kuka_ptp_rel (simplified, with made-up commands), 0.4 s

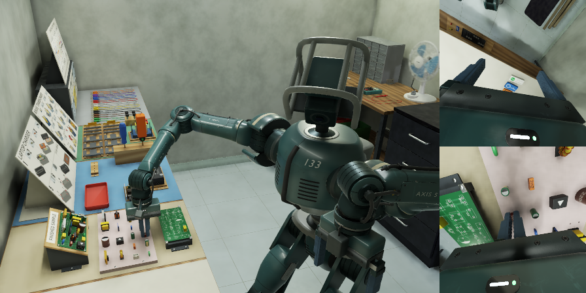R joints 100 59 -120 96 -87 67 -39, 465 -345 15, 1 1 -100, 96 -29 0, 6. L joints -4 121 25 108 125 -97 28, 350 366 317, 0 0 -100, 0 100 0, 110. Torso joints 353. Base. Camera 869 710 865, -51 -75 -43, -83 56 0

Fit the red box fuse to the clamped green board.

R: PTP_REL {A1 2.74, A2 1.24, A3 1.04, A4 2.96, A5 0.46, A6 3.28, A7 1.51}
R: GRIP(0.0)
